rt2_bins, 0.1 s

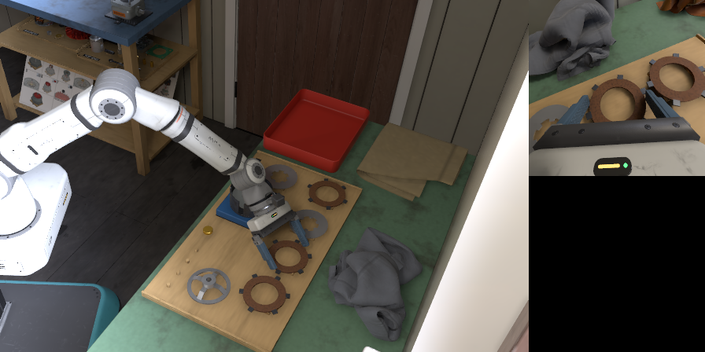R 793 -101 37, 50 -52 -70, -73 -68 -1, 103. Base. Camera 683 -1056 1188, 3 73 -68, 100 1 5

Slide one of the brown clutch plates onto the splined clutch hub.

0 127 129 135 128 128 128 25 128 128 128
